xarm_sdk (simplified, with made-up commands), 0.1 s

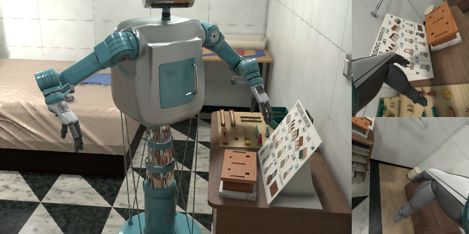R 189 -540 239, 0 1 -100, 100 -1 0, 96, tips 15 -12 123, 21 106 124, 4 106 125. L 353 284 174, -3 14 -99, -96 28 6, 96, tips 15 15 122, 21 -108 123, 4 -108 124. Base. Camera 1348 -1089 832, -70 61 -38, 66 75 1
right.set_servo_cartesian([189.0, -540.4, 239.4, -179.7, -0.4, 89.5])
right.set_gripper_position(850)
right.move_thumb(15.0, -12.0, 123.1)
right.move_index(21.2, 105.7, 124.2)
right.move_middle(4.0, 106.3, 125.3)
left.set_servo_cartesian([352.9, 283.5, 174.3, 176.3, 7.1, -106.9])
left.set_gripper_position(850)
left.move_thumb(15.3, 14.6, 122.1)
left.move_index(21.2, -108.1, 123.3)
left.move_middle(4.2, -108.0, 124.5)
base.move(0.0, 0.0, 0.0)

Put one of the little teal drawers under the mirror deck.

right.set_servo_cartesian([189.1, -540.6, 239.3, -179.7, -0.4, 89.5])
right.move_index(21.2, 105.6, 124.3)
left.set_servo_cartesian([330.3, 332.2, 178.3, 175.1, 9.0, -113.6])
left.move_index(21.2, -108.1, 123.5)
left.move_middle(4.2, -108.2, 124.4)
